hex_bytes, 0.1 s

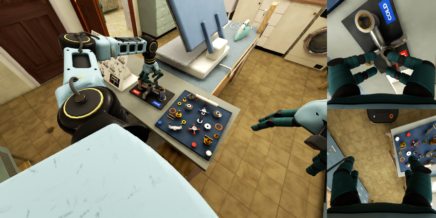R 302 302 120, 0 100 0, -59 0 81, 112, tips 19 -66 131, 19 66 131, -19 66 131, -19 -66 131. L -71 522 595, 0 100 0, -90 0 -44, 18, tips 19 17 109, 19 -16 109, -19 -16 109, -19 16 109. Base. Head 54 53. Camera 634, 0 81 59, 100 0 0

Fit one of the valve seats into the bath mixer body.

8008008008008008000008008008008008008008008008008008008008D07478298007FC85ECC7800800800800800800800800800800800800800800800800800
